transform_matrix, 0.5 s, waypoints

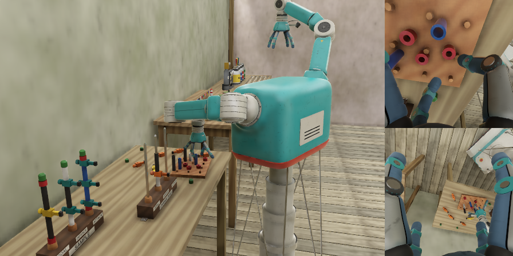R 316 -479 615, 0 0 -100, 0 100 0, 126, tips 0 -73 123, 72 0 123, 0 72 123, -72 0 123. L 466 23 90, 0 0 -100, 2 -100 0, 36, tips 0 24 123, 96 0 109, 0 -25 123, -96 0 109. Base. Camera -717 1253 728, 68 -68 -28, -71 -70 -2
right matrix: -1.000 0.000 -0.001 0.316 0.000 1.000 0.001 -0.479 0.001 0.001 -1.000 0.615; gripper: 0.126; thumb: 0.000 -0.073 0.123; index: 0.072 0.000 0.123; middle: 0.000 0.072 0.123; ring: -0.072 0.000 0.123
left matrix: 1.000 0.017 -0.004 0.466 0.017 -1.000 0.000 0.023 -0.004 0.000 -1.000 0.090; gripper: 0.036; thumb: 0.000 0.024 0.123; index: 0.096 0.000 0.109; middle: 0.000 -0.025 0.123; ring: -0.096 0.000 0.109
base: 0.000 0.000 0.000

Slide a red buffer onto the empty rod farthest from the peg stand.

left matrix: 1.000 0.016 -0.002 0.466 0.016 -1.000 0.000 0.023 -0.002 0.000 -1.000 0.030; index: 0.096 0.000 0.108; ring: -0.097 0.000 0.108
base: 0.000 0.000 -0.001
